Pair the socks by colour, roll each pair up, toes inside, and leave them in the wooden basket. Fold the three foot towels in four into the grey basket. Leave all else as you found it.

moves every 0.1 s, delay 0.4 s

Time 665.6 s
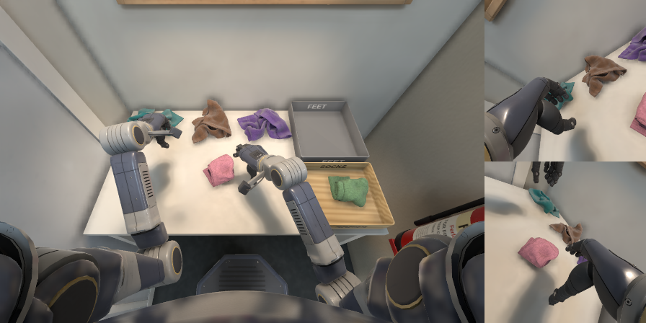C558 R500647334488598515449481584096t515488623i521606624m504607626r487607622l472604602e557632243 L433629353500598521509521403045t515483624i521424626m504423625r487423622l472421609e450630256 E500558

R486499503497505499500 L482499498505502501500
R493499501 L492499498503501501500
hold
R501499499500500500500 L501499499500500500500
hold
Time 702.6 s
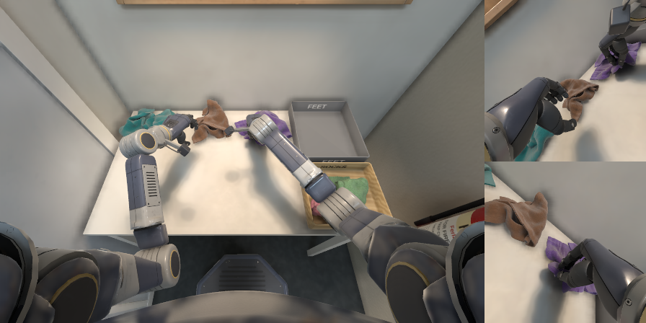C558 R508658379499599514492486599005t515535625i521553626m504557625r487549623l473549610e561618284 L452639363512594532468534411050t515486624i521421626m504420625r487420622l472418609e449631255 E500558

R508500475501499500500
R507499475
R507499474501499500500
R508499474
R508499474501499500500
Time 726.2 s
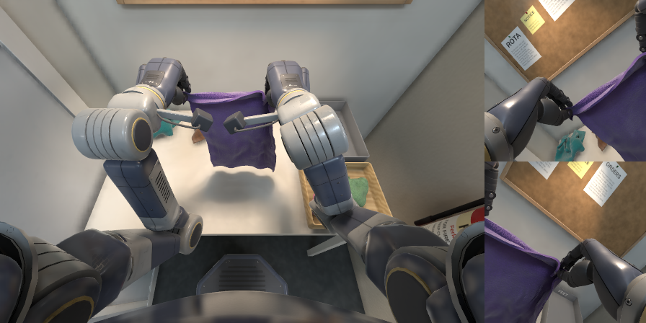C558 R516576341497581558496442581003t515537625i521554627m505556625r487548621l473549610e556618286 L466575341503582557496558418000t515463625i523448626m504448626r487453622l473451610e461623275 E500558

R505509494496500499500 L504507494496500501500
R505509494496500499500 L504507494496500501500
R505508494496501500500 L504507494496500500500
R504508495496501500500r500499500 L504507494496500500500
R504508495496500500500 L504507494496500500500
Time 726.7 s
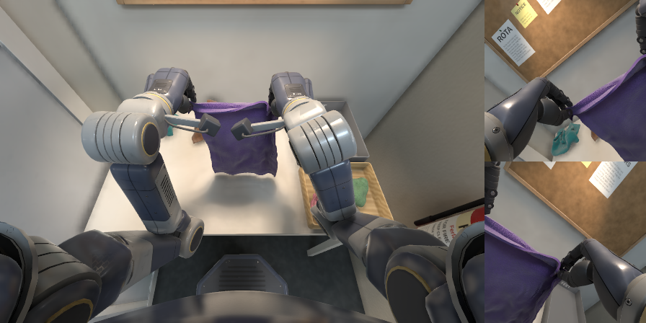C558 R518581338497586552496448585003t515536625i521554627m505556625r487548621l473549610e556620283 L468579338503586551496551414000t515463625i522448626m504448626r487453622l473451610e462623273 E500558

R504508495497500500500 L504506495497500500500
R503506495498500499500 L503504496497500500500
R502504496498500499500 L502503496
hold
hold
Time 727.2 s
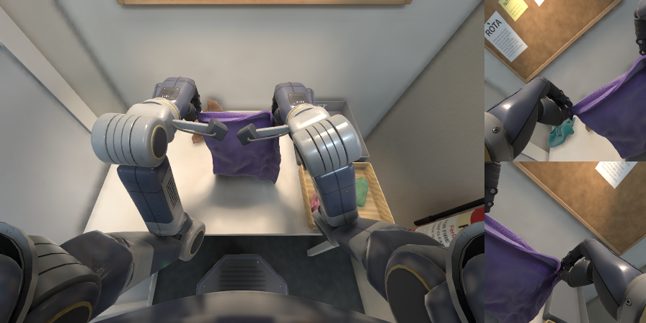C558 R521586335497589545496455589003t515536625i521554627m505556625r487547622l473549610e557622280 L471584335503589545496545411000t515463625i522448626m504448626r487453622l473451610e463624272 E500558

R500500499
hold
hold
hold
hold
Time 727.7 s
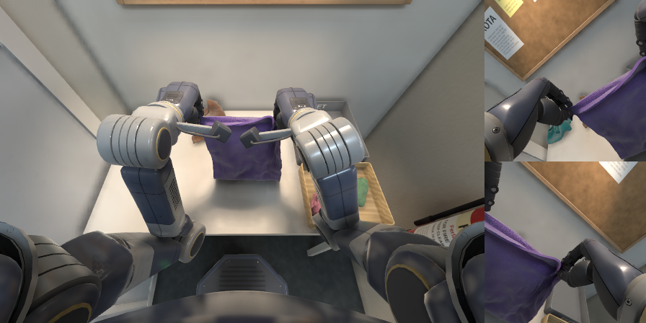C558 R522589334498590542496457590003t515536625i521554627m505555625r487547621l473549610e557623278 L472585334503591542496542410000t515463625i522448626m504448626r487453622l473451610e463624271 E500558

R500501501 L500501501
R500504503 L500504503
R501506505 L499507505
R501508507 L499508507
R500509509 L499509508
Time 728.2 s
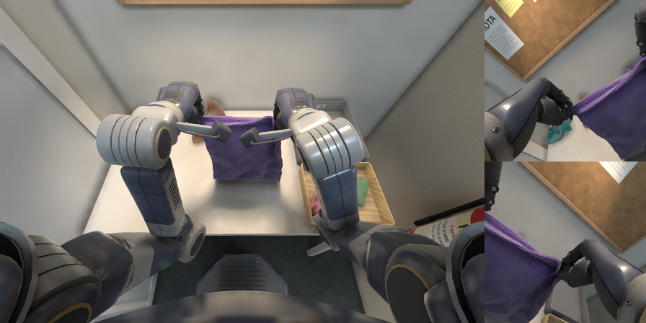C558 R522589334498590543496457590003t515536625i521554627m505555625r487547621l473549610e557623278 L472585334503591542496542410000t515463625i522448626m504448626r487453622l473451610e463624271 E500558

R500510509 L499510509
R500510509 L499510510
R500510509 L499510510
R500510510 L500510509
R500510510 L500510509
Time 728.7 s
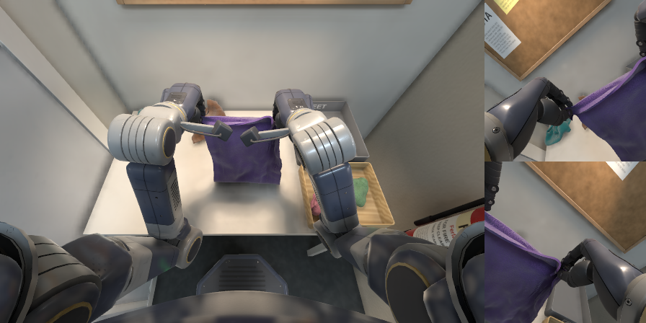C558 R522592338498591542495458590003t515536625i521554627m505555625r487547621l473549610e558625274 L472589338503591542496542410000t515463625i522448626m504448626r487453622l473451610e461626268 E500558

R501510509 L500510510
R501510509 L499510510
R500510510 L499510509
R500510510 L499510509
R500510509 L499510509
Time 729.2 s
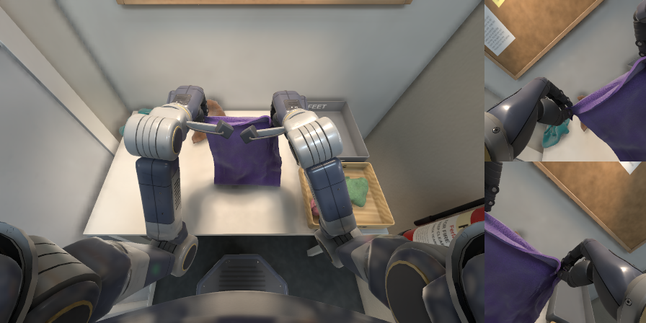C558 R522598344498591542495458590003t515536625i521554627m505555625r487547621l473549610e559627269 L472595344503591542496542409000t515463625i522448626m504448626r487453622l473451610e458628264 E500558

R500510509 L500510509
R501510509 L500509509
R501510509 L499510509
R500510509 L499510509
R500510509 L500510509
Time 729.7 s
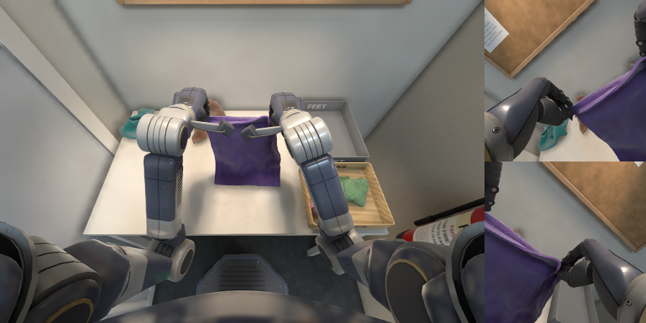C558 R522604350498591542495458590003t515536625i521554627m505555625r487547621l473549610e559628266 L472601350503591542496542409000t515463625i522448626m504448626r487453622l473451610e456629261 E500558

R500510509 L500510509
R500511509 L500510509
R501511509 L499510509
R501510509 L499510509
R500510509 L500510508
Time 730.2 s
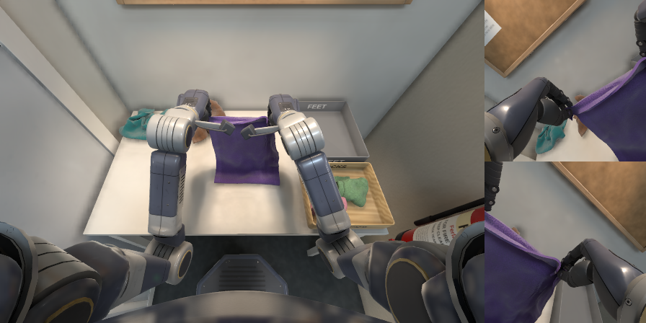C558 R522610355498591542495458590003t515536625i521554627m505555625r487547621l473549610e559628264 L472606355503591542496542410000t515463625i522448626m504448626r487453622l473451610e455629260 E500558

R500510509 L500511508
R501509508 L499510508
R501509507 L499509507
R500507505 L500507505
R500504504 L500504504
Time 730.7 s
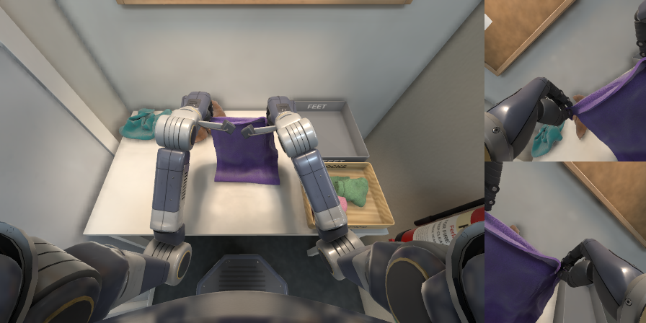C558 R522616361498591542495458590003t515536625i521554627m505555625r487547621l473549610e559628263 L472613361503591542496542410000t515463625i522448626m504448626r487453622l473451610e455629259 E500558

R500502501
L499500500
hold
R500499499
hold
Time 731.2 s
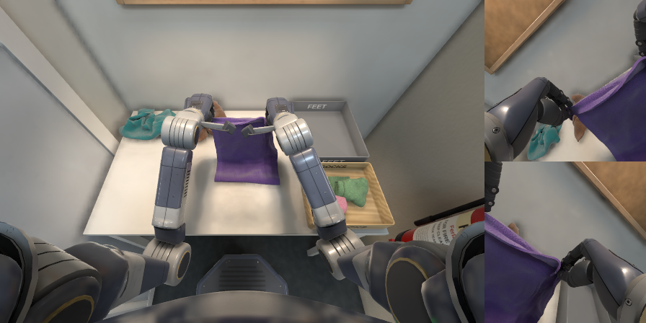C558 R522621365498591542496458590003t515536625i521554627m505555625r487547621l473549610e559628263 L472618365503591542496542409000t515463625i522448626m504448626r487453622l473451610e455629259 E500558

hold
hold
hold
hold
hold
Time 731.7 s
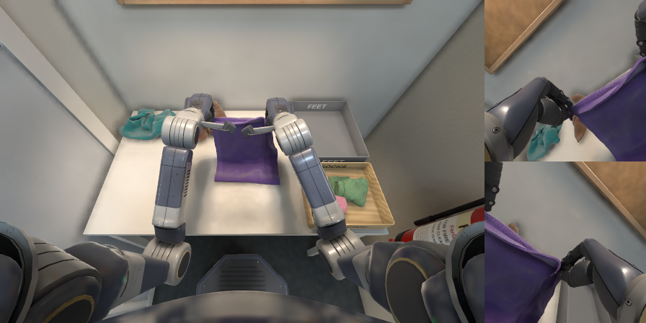C558 R522621365498590543496457590003t515536625i521554627m505555625r487547621l473549610e559628263 L472618365503591542496542410000t515463625i522448626m504448626r487453622l473451610e455629259 E500558

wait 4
R501502501 L500501501
R501504503 L500504503499500501500
R501507505499500500500 L500507506
R501509506 L500508508499500500500
R501510507499500500500 L500510509
R501511508 L500510510499500500500
R501511508499500500500 L500511510
R501511508 L500511510499500500500
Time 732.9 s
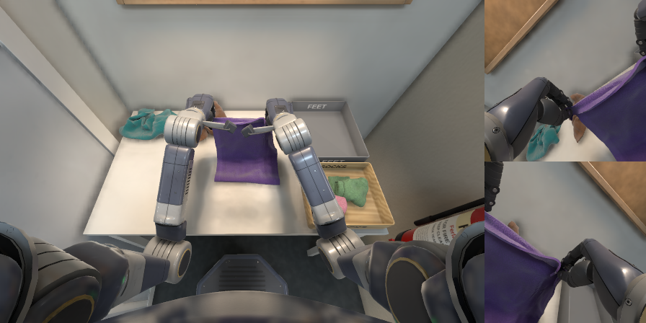C558 R522624367498591542496458591003t515536625i521554627m505555625r487547621l473549610e559628264 L472620368502591541495541409000t515463625i522448626m504448626r487453622l473451610e455629260 E500558

R501511508499500499500 L500511510499500500500
R501511508498500499500 L500510510499500500500
R501510508 L500510509499500500500
R500509507499500500500 L500509508499500500500
R500507505e504497506 L499507506
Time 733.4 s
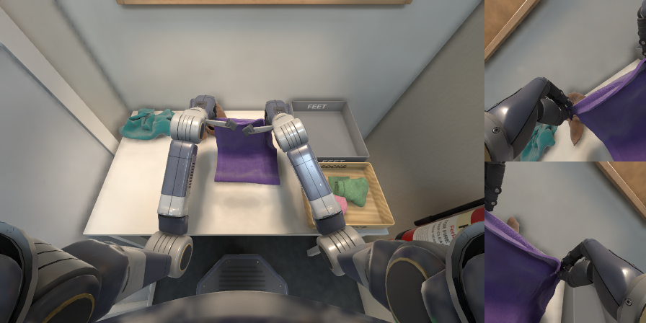C558 R522630372498592540495460591003t515536625i521554627m505555625r487547621l473549610e559628265 L472627374502592539495539408000t515463625i522448626m504448626r487453622l473451610e456628262 E500558

R501505503 L499505504
R501502501
L500500500
hold
hold
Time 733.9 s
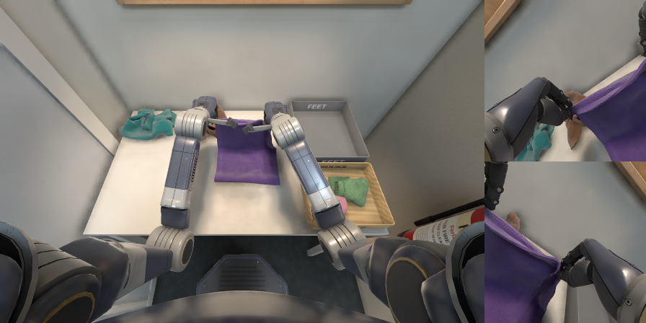C558 R523635376498593538495462592003t515536625i521554627m505555625r487547621l473549610e560627268 L473632378502593537495537407000t515463625i522448626m504448626r487453622l473451610e456627265 E500558

hold
R500500498 L499499498
R500501496 L499500495
R500502493499500500500 L499502492499500500500
R500504490 L499504489
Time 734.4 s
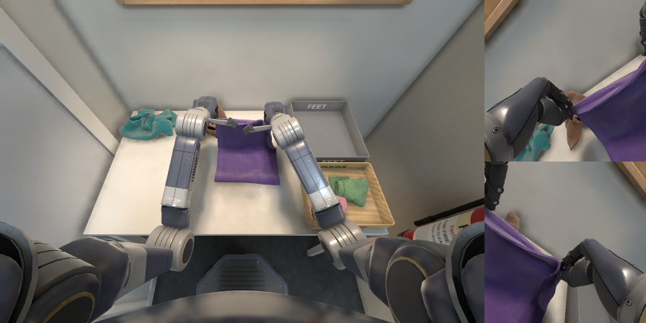C558 R523636376498593538495462592003t515536625i521554627m505555625r487547621l473549610e560627268 L473633379502593537495538407000t515463625i522448626m504448626r487453622l473451610e456627266 E500558

R500505488499500500500 L499505487499500500500
R500506487499500500500 L499507485
R500507486498500500500 L500507484498500500500
R500507486 L500508483
R500508486498500499500 L499509484498500500500
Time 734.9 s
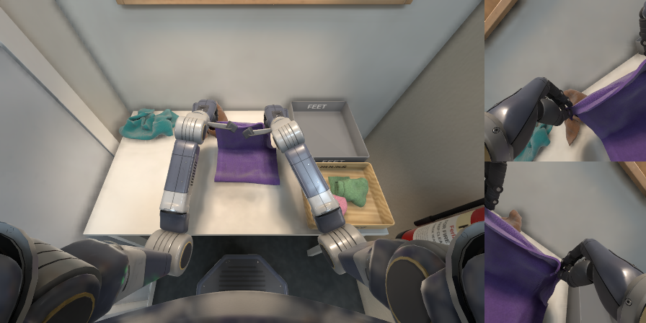C558 R523637374498593537495463593003t515536625i521554627m505555625r487547621l473549610e560628266 L472634376502593537495537407000t515463625i522448626m504448626r487453622l473451610e456628263 E500558

R500508486 L499509484
R500507486498500500500 L499509484498500501500
R500508486497501500500 L499509484497500501500
R500509486 L499509485497500500500
R499509486498500500500 L499510485498500500500
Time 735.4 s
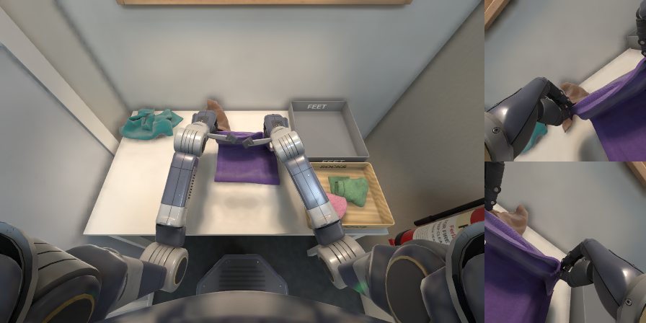C558 R522642366498594534495466594003t515536625i521554627m505555625r487547621l473549610e559630259 L472639367502594534495534406000t515463625i522448626m504449626r487453622l473451610e453630256 E500558

R500509487497500500500 L500510485498500500500
R500509487 L500510486498500500500
R500509488498500499500 L500511487497500500500
R500510488497500499500 L500511487497500500500
R500510489497500500500 L499512488497500500500
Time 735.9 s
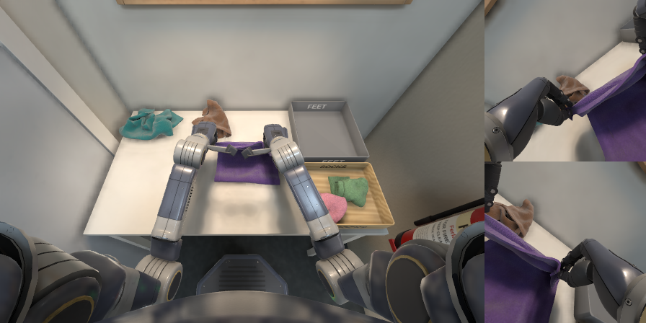C558 R522646360498595531495469595003t515536625i521554626m505555625r487547621l473549610e557631252 L472644360502595530495530405000t515463625i522448626m504449626r487453622l473451610e451631249 E500558

R500511489497500500500 L499513488498500501500
R501511490 L500514488498500501500
R501512490498500500500 L500513489497500500500
R500511491497500500500 L499512491497500500500
R500509493 L499510493
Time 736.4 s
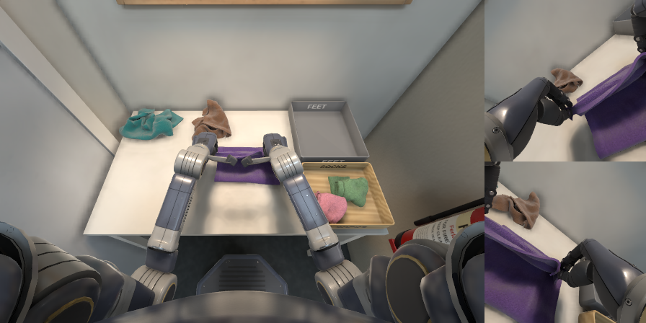C558 R522652353498597526495474596003t515536625i521554626m505555625r487547621l473549610e556632246 L472651353502597525495525403000t515464625i522448626m504449626r487453622l473451610e448632243 E500558

R500506495499500499500 L500507495499500500500
L500503497
R500500499
hold
hold
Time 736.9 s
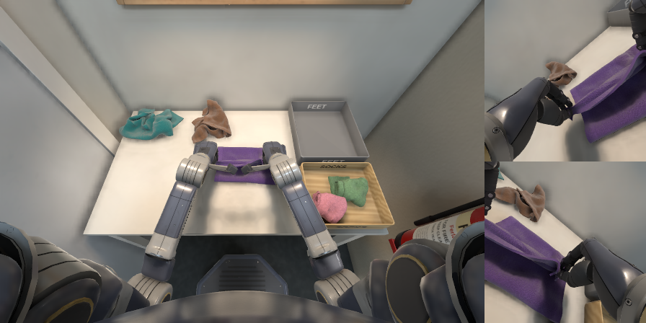C558 R522658349498598522495478597003t515536625i521554626m505555625r487547621l473549610e554632241 L472658348501598521495521402000t515464625i522448626m504449626r487453622l473451610e446632239 E500558

hold
R501497501 L500496501
R501494503 L500493504
R501491506501500500500 L500490507501500500500
R501490508 L500489509502500500500
R501489509502500500500 L500487510502500500500
R501488510 L499487511502500500500
